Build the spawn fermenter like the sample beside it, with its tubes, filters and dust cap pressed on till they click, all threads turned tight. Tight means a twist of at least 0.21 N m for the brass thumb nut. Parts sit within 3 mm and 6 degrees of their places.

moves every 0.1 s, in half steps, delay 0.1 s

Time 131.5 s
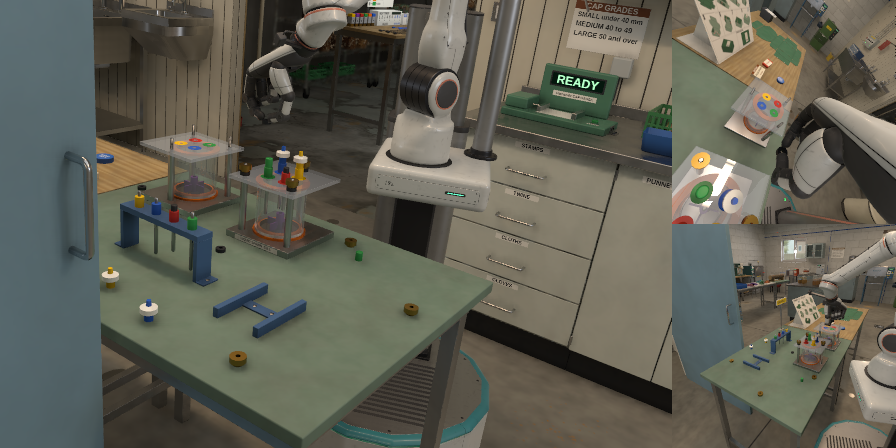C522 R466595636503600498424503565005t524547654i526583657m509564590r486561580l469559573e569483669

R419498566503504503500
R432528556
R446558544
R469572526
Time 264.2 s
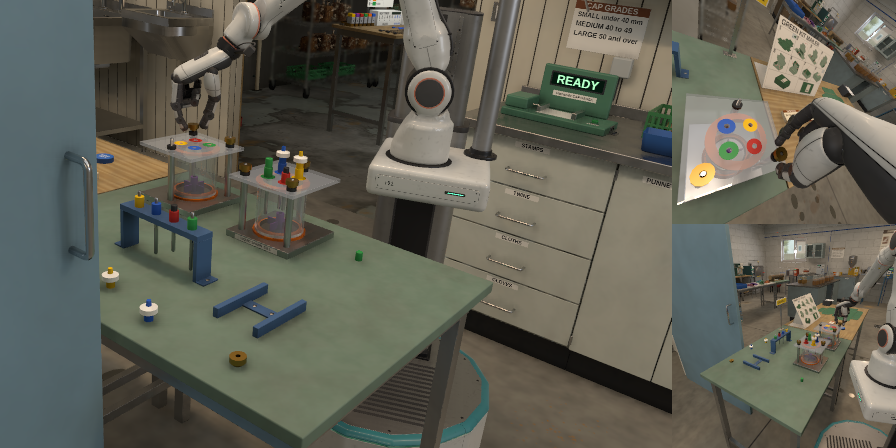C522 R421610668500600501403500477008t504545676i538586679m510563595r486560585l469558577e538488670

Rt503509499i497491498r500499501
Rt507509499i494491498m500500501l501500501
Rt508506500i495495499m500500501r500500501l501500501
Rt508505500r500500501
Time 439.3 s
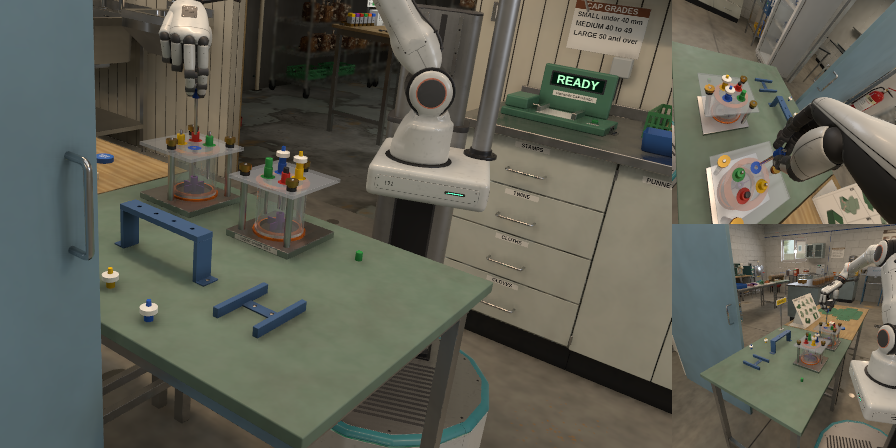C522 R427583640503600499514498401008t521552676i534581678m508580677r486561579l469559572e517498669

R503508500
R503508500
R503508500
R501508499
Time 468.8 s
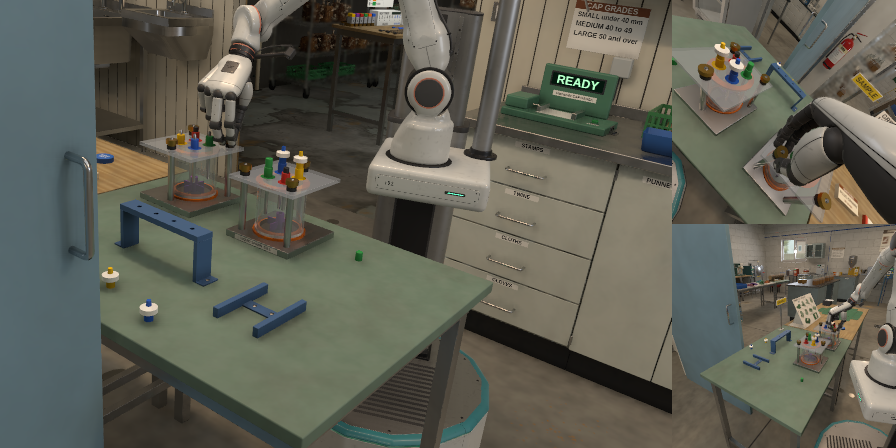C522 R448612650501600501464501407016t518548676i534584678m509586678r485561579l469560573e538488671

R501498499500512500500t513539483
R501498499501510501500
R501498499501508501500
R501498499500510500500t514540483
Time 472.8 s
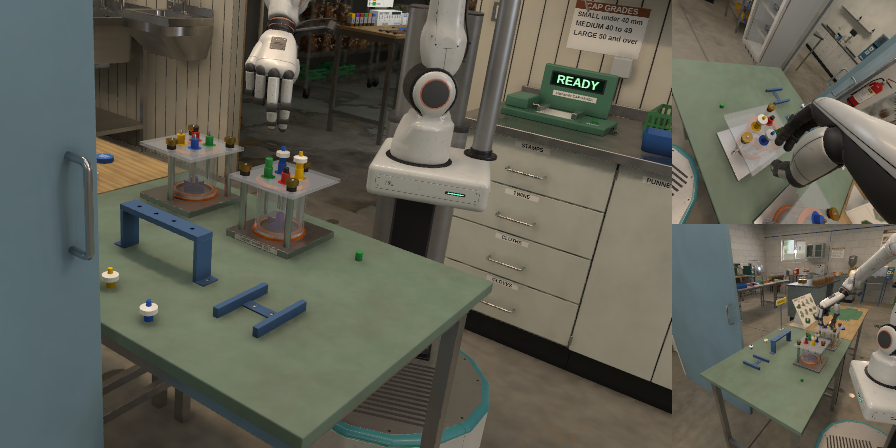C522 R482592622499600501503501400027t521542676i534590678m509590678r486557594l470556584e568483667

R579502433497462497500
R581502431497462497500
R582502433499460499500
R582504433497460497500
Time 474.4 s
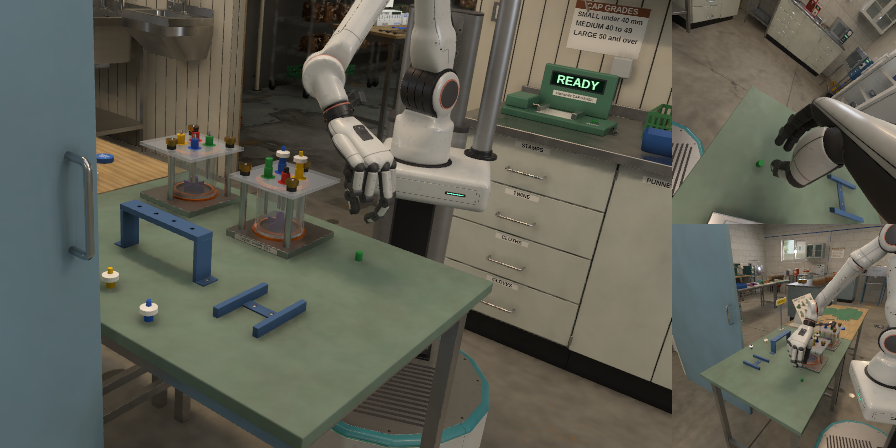C522 R529630582501600501574500433027t521542676i534591678m509590678r486557594l470556584e547487648

R503578503
R503542503
R501514504
hold
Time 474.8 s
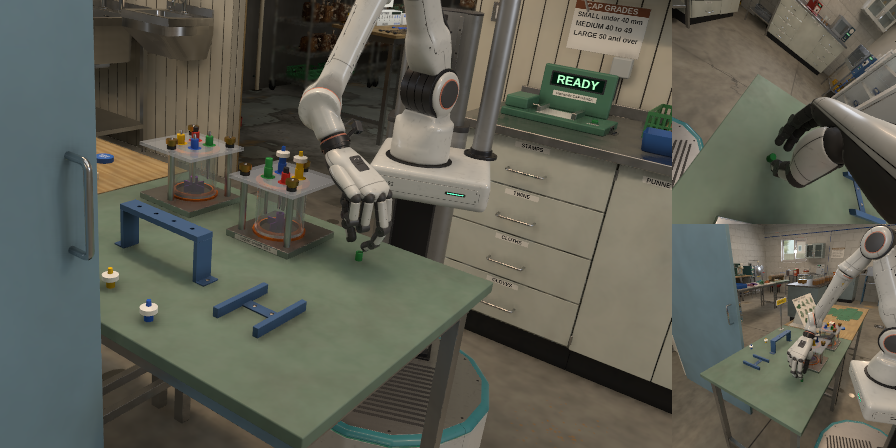C522 R529641582500600500574500433027t521542676i534590678m509590678r486557594l470556584e541490642

hold
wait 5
R499500501
hold
hold
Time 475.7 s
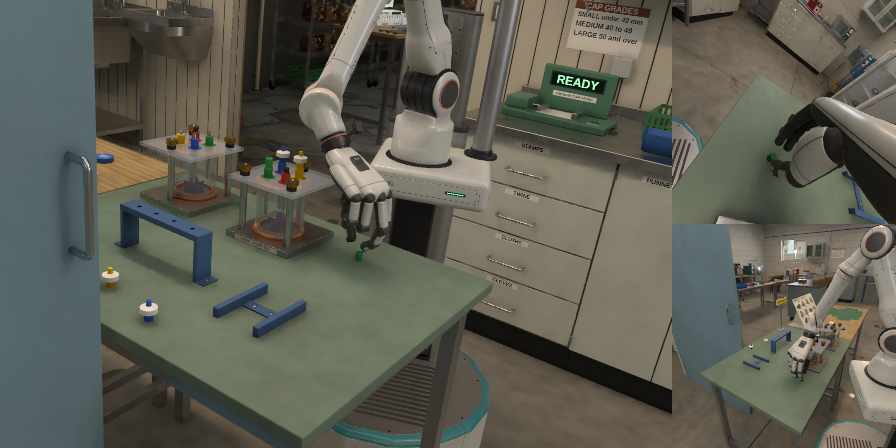C522 R529641582500600500574500433027t521542676i534590678m509590678r486557594l470556584e541490642

hold
R500500500t500502500i500498500m500499500
R501504501t501509498i499495499m499495499r500500498l500500498
R501508501t500503499i500498499m500498499r499500500l501500500
R503510503t500499500i500501500m500501500r500500501l500500501
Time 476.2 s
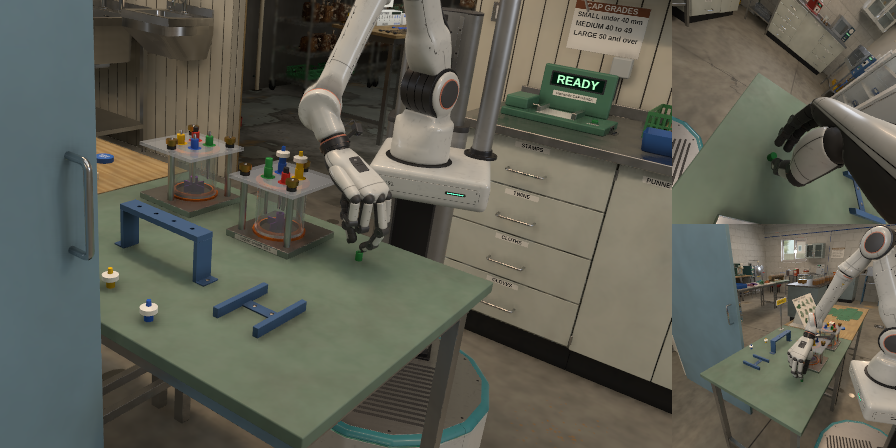C522 R529642583500600500574500433018t522548675i533587677m509587677r486557593l470556583e540491641

R501508501501500501500m500502501r500500501
R500508503
R500508503t500499501
R501510501
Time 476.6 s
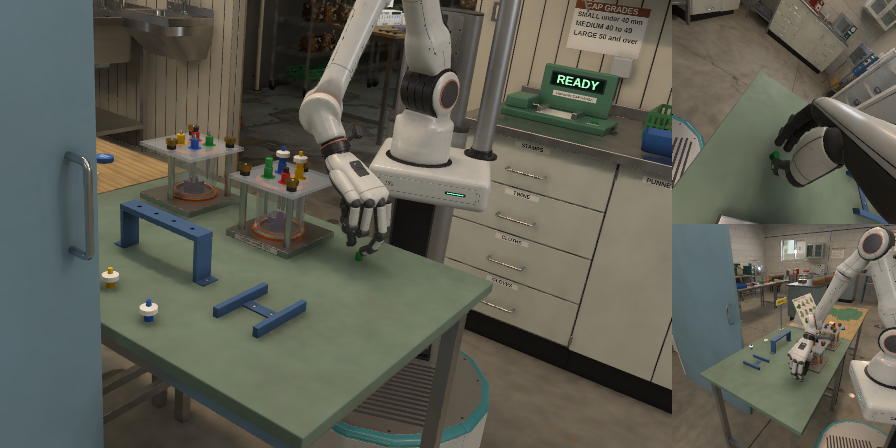C522 R529644583500600501574501433024t521544676i533589678m509589678r486557594l469556585e539492640

R501510501
R500510500
R500508500
R500508500
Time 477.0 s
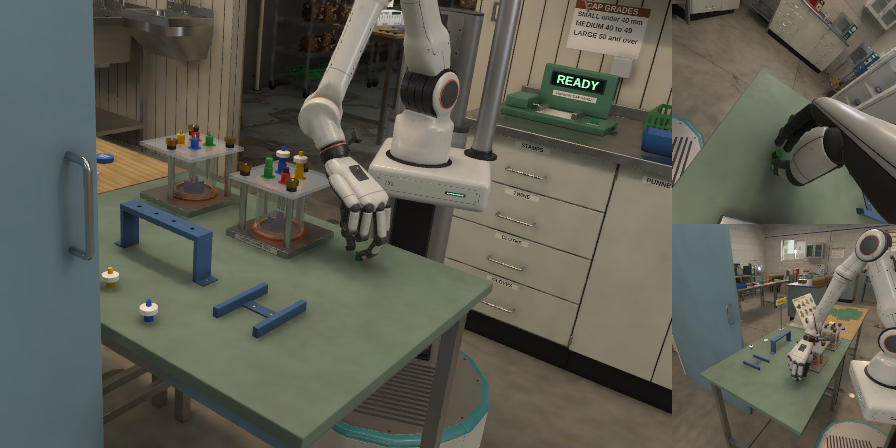C522 R529646583500600501574501433024t521544677i533589678m509589678r486557594l469556585e538493638

R501508501
R501508501
R500506503
R499504501
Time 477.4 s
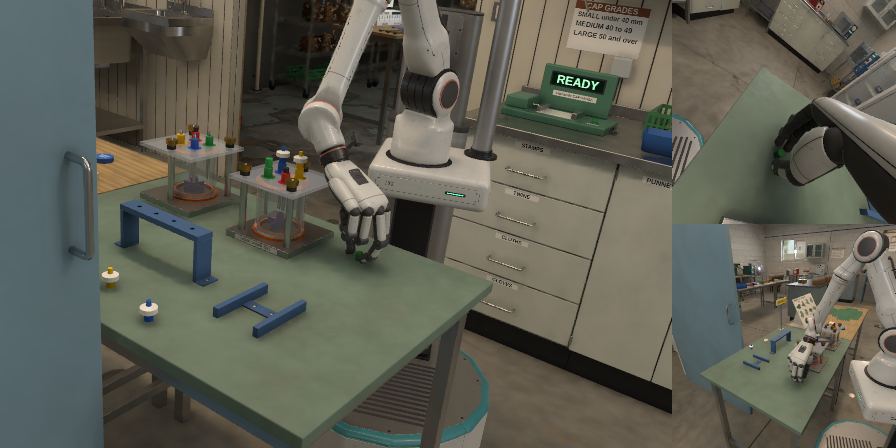C522 R529648583500600501574501433024t521544677i533589678m509589678r486557594l469556585e536493637

R500500500
hold
hold
Rt500506500i500496500m500495500
hold
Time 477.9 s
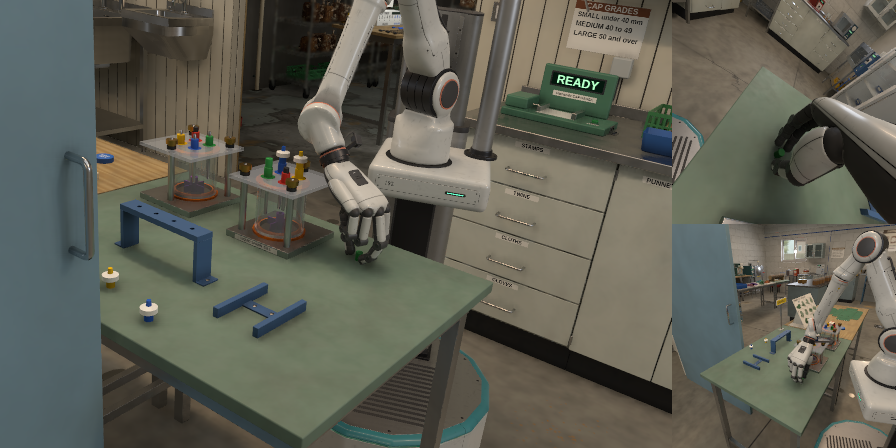C522 R529648583500600501574501433022t521545677i533588678m509588678r486557594l469556585e536494637

Rt500506500i500495500m500495500
Rt500505500i500495500m500495500
Rt500505500i500495500m500495500
Rt500505500i500495500m500494500
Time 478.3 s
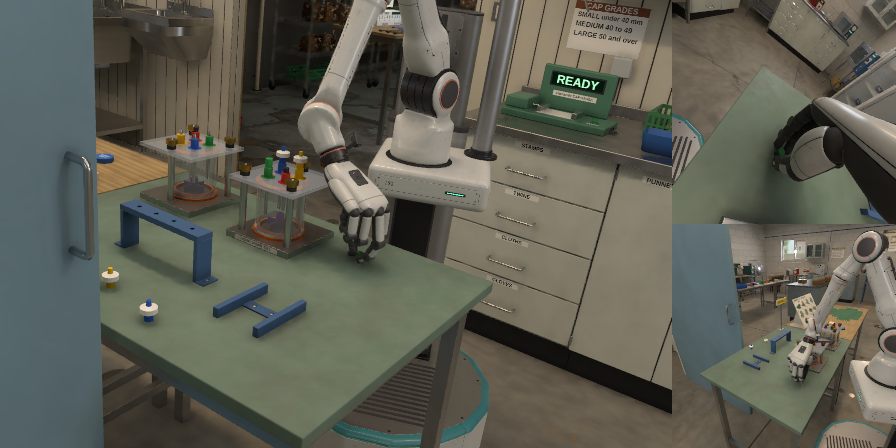C522 R529648583500600501574501433009t521552677i534582678m509581678r486557594l469556585e536494637

Rt500500499i500500499m500494500
Rt500505498i500498499m500499499l501500499
Rt501509497i499497499m500498498r500501497l501500497
Rm500499498r500500496l501501496
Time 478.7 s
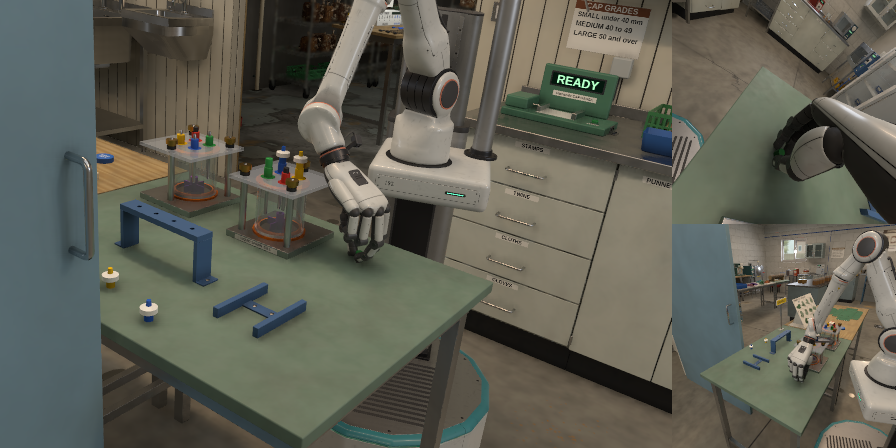C522 R529648583500600501574501433007t522553677i534582678m509580678r486557593l470556584e536494637

Ri499496499m500497498r500500496l501501496
Rt500507498r500500496l501501496
Ri499495498r500500496
Rr500501496l500501497
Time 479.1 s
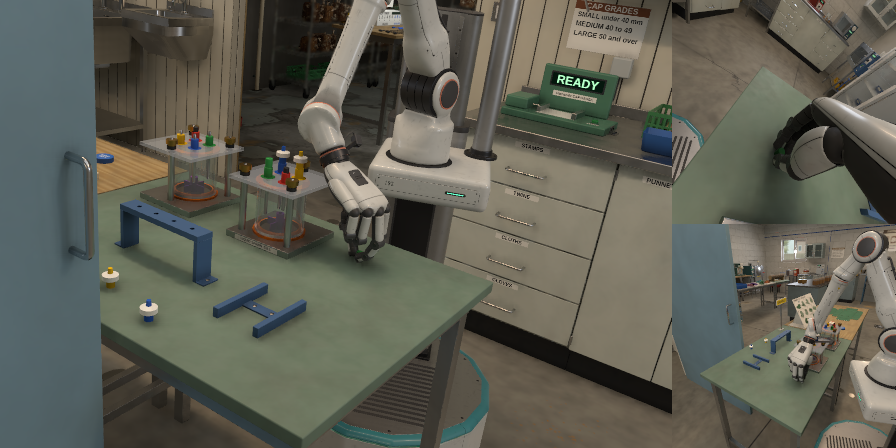C522 R529648583500600501574501433006t522553676i534582678m509580678r486557587l470557578e536494637

Rr500501496l500501497
R501488501t501508498r500501496l500501497
R501470501r499501496l500501497
R499448501r499501497l500501497
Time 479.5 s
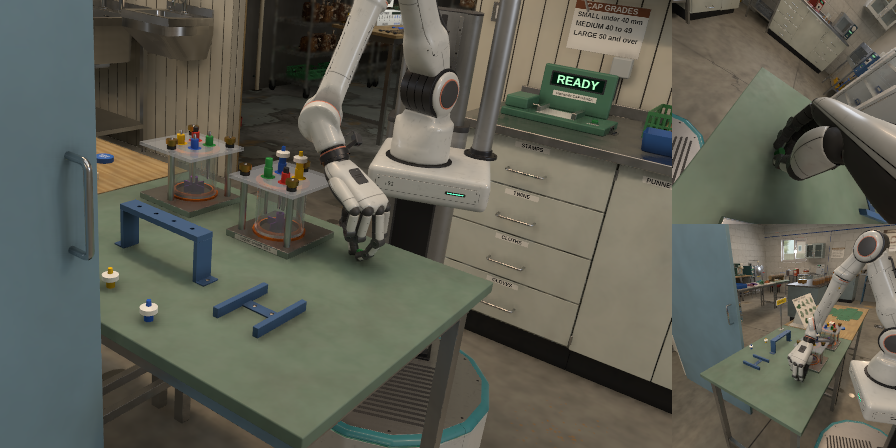C522 R529646583499600500574501433006t521553677i534582678m509579678r486558583l470559575e538492639

R500430500t501509497m500496498r499501497
R501414501i499495498r500502498
R501402501t501510497l500500499
R500392500i499494498r500502499
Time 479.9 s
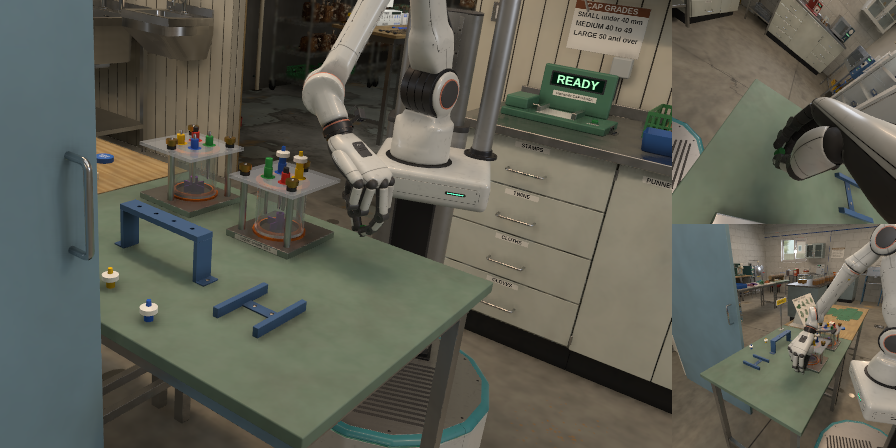C522 R529628583499600500574501433006t522554676i534582678m509579678r486560580l469559572e550486650

R500392500
R499394501
R496392504
R481400515501502499500
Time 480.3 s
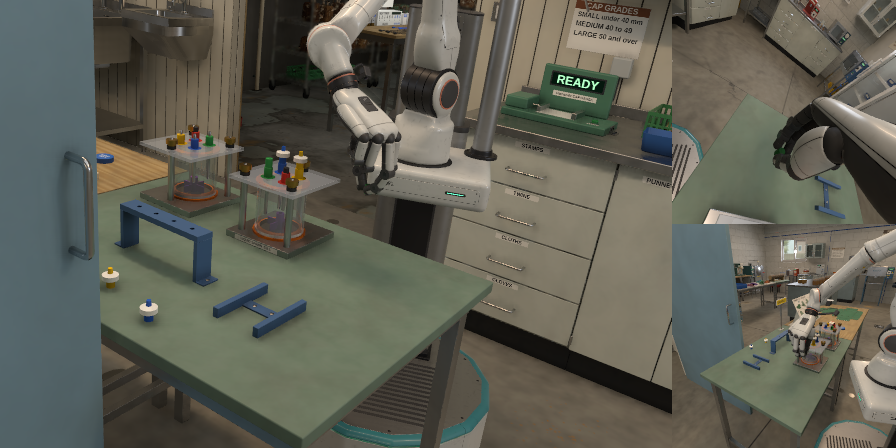C522 R528607583499600500574501433006t522554676i534582678m509579678r486561579l469559572e559484660

R459416529503506497500
R439440543503510497500
R423468555501512499500
R414490563501514499500
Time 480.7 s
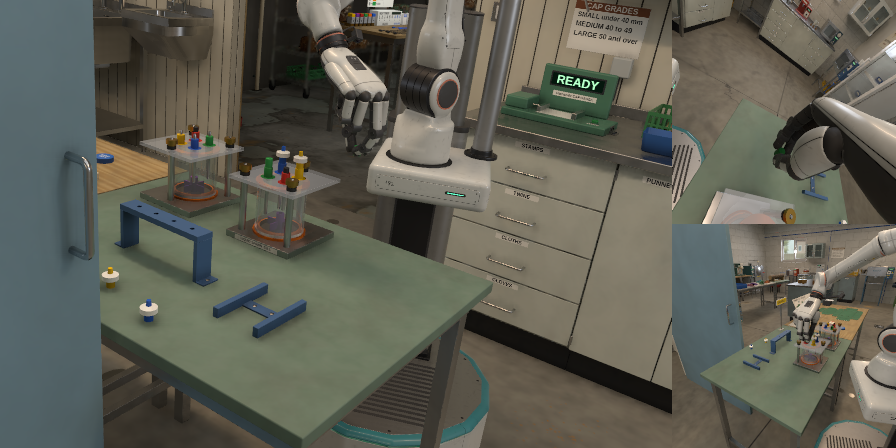C522 R516590591499600499570500428006t522554676i534582678m509579678r486561579l469559572e566483667

R411502563503514500500
R411506563504514502500
R412506564504514502500
R412504564503514500500
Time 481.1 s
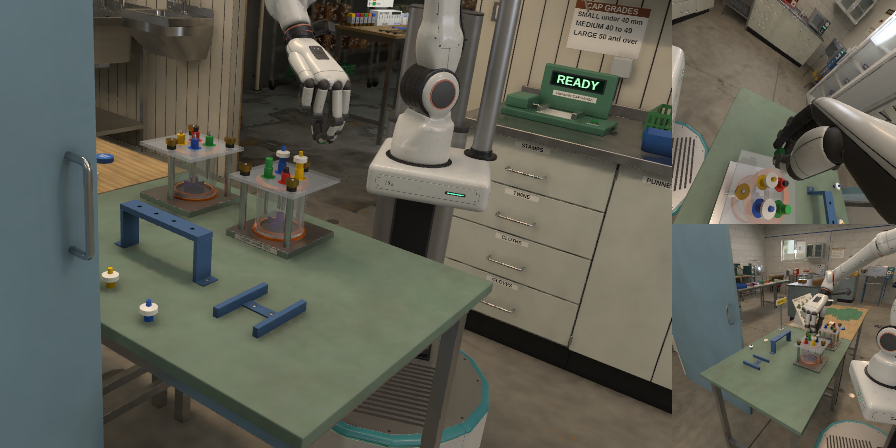C522 R497591605500600499561499421006t522554676i534582678m509579678r486561579l469559572e560483664

R412504564503514500500
R412506564504514502500
R411506565503514503500
R412504564501514501500
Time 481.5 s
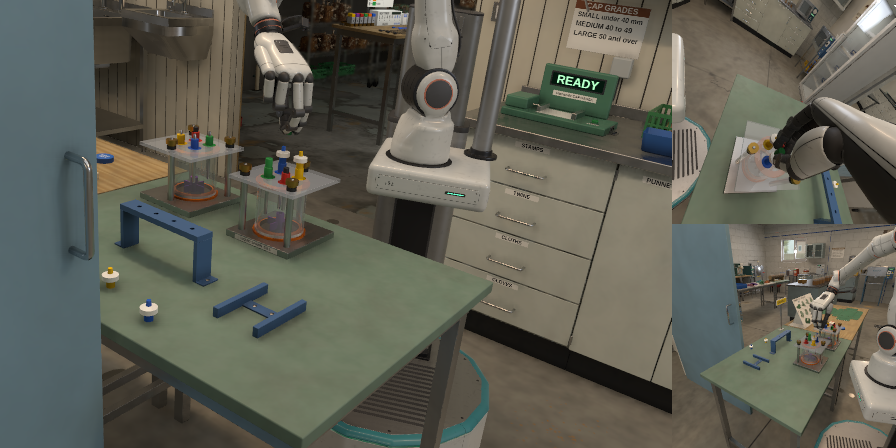C522 R479592618500600499553499415006t522554676i534582678m509579678r486561579l469559572e549485663

R411504565501514501500
R412506564503512503500
R414506563504514502500
R414504563503514500500
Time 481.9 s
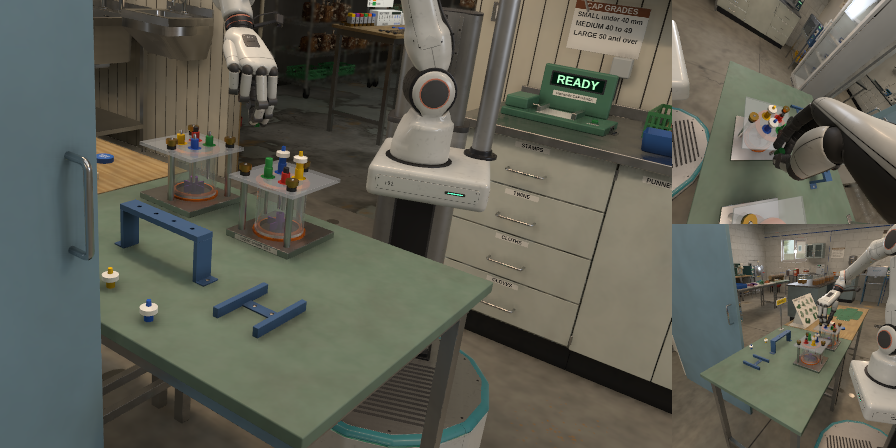C522 R459593632501600500544499410006t522554676i534582678m509579678r486561579l469559572e535489665

R414504563501514501500
R414506563501514504500
R414508563501514504500
R431524552501510501500
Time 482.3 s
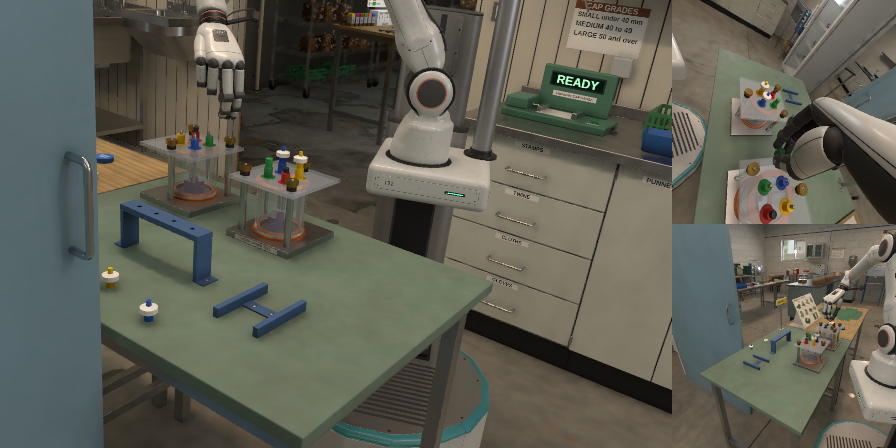C522 R441594646500600499534499406006t522554676i534582678m509579678r486561579l469559572e521495670

R457546534501506501500
R481546515503504503500
R496522504
hold
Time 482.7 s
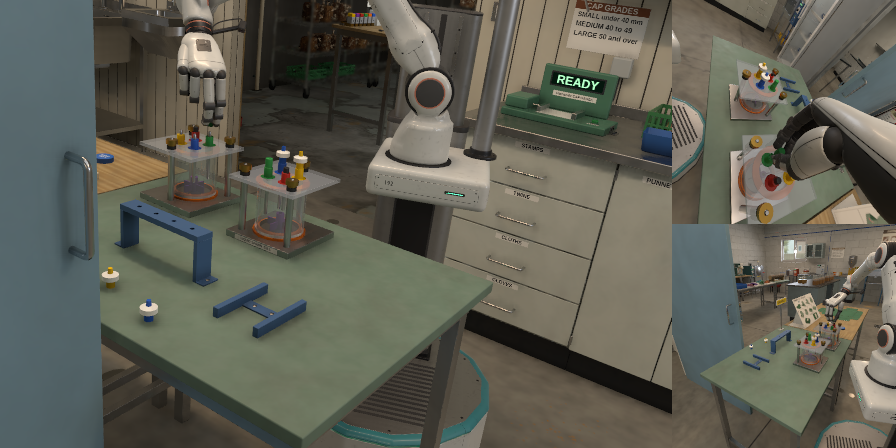C522 R434602650501600500531500405006t522554676i534582678m509579678r486561579l469559572e515499671

R501498499
hold
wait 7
R503498497
hold
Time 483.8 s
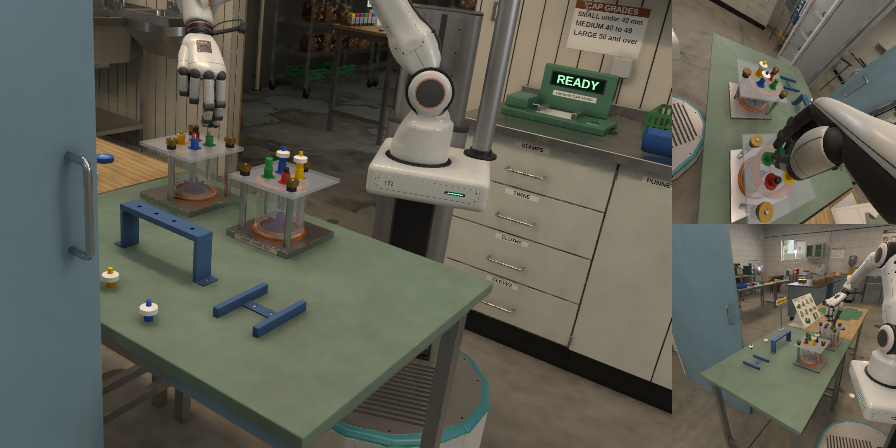C522 R434602650500600500531500405006t522554676i534582678m509579678r486561579l469559572e515499671

hold
hold
R503502500
R503504500
R503506500
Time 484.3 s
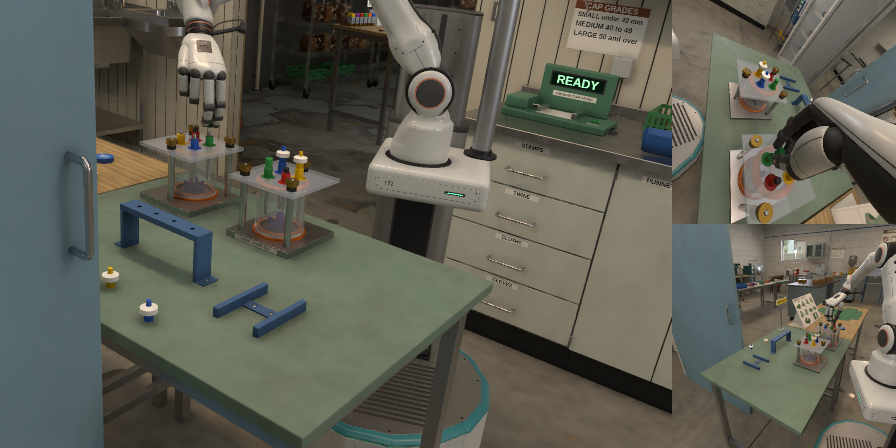C522 R435602650500600500531500405006t522554676i534582678m509579678r486561579l469559572e515499671

R503506500499500501500
R503504500
R501502499
R501502499
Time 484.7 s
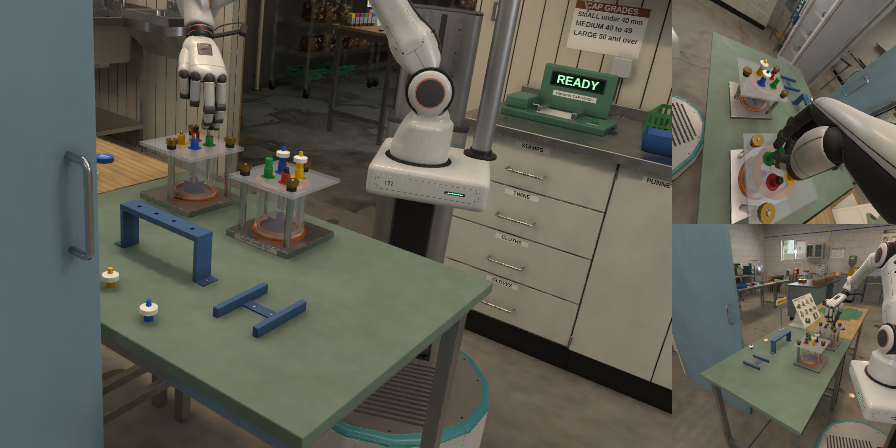C522 R435603650499600500531500405006t522554676i534582678m509579678r486561579l469559572e515499672

R501504499
hold
R501502499
R503504500
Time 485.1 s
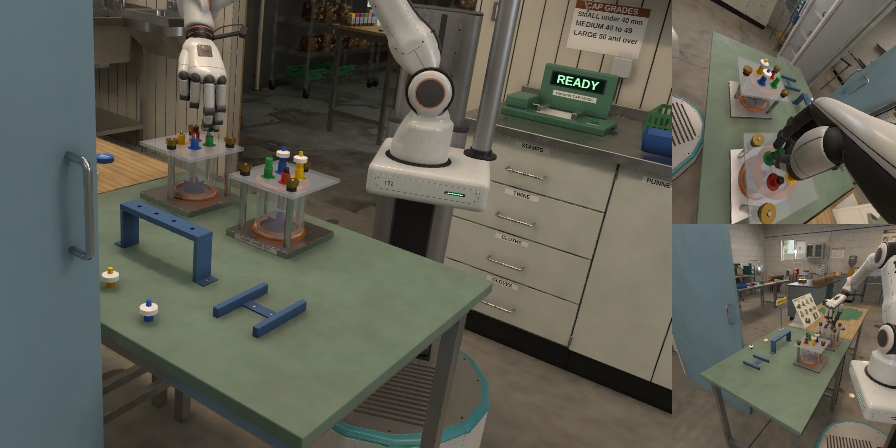C522 R435604650499600500531500405006t522554676i534582678m509579678r486561579l469559572e515499672

R503508500
R500508500
R501506499
R501504499
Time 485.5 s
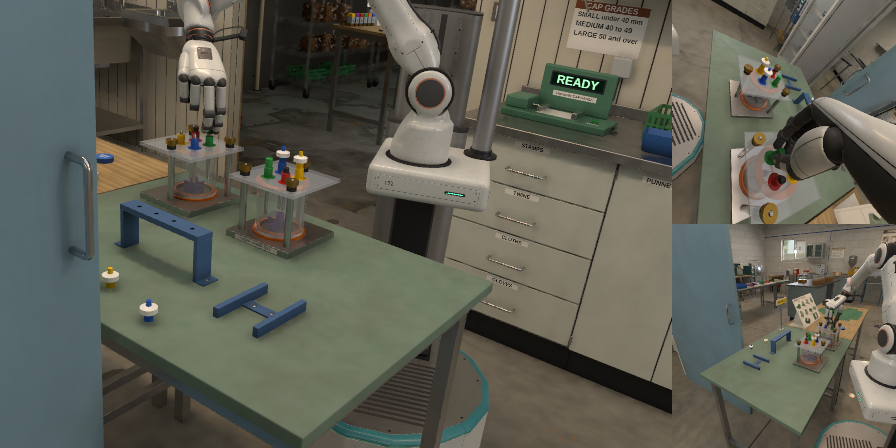C522 R434606650499600500531500405006t522554676i534582678m509579678r486561579l469559572e514500672

R503504500
hold
hold
hold
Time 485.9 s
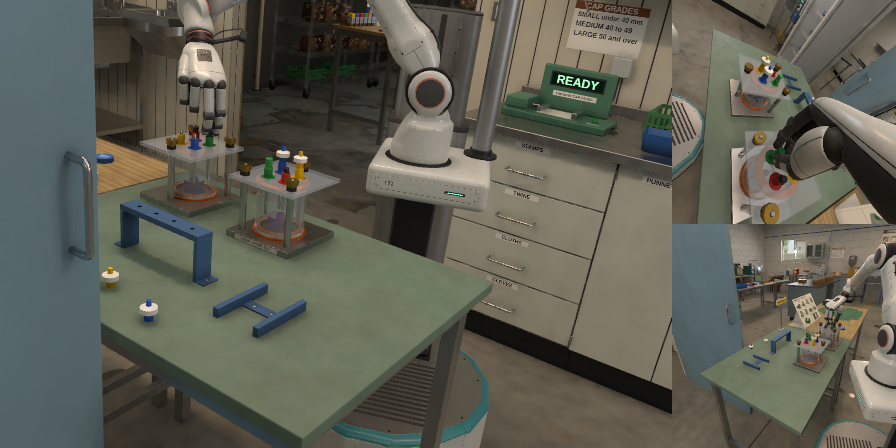C522 R435607650499600500531500405005t522554676i534582678m509579677r486561579l469559572e514500672

Rt501505499i499497499m500498499
R501496499t500499500i500499500m500499500
Ri500501500m500501500
R501496499t500499500i500502500m500502500
Rt500499500i500503500m500503500
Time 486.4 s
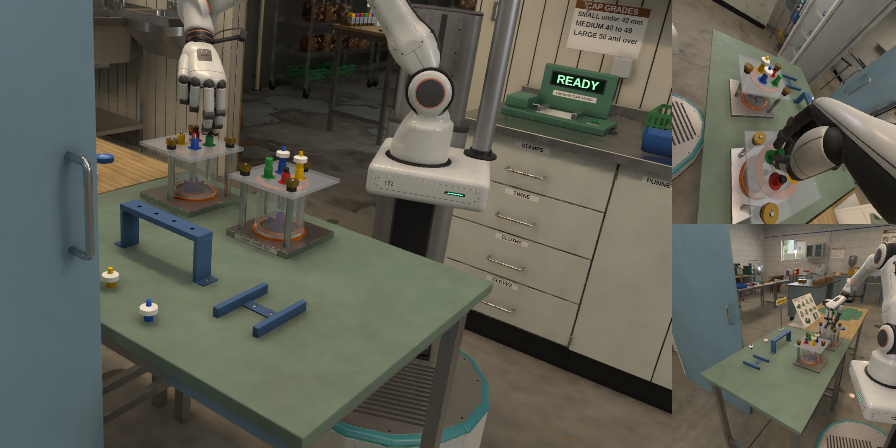C522 R434606650499600500531500405008t522552677i534583678m509580678r486561579l469559572e514500672

Rt500498500i500503500m500503500
Rt500494500i500505500m500506500r500500504l501498504
R503498500t500495500i500503500r500498505
Ri500501500r500497510l501497508
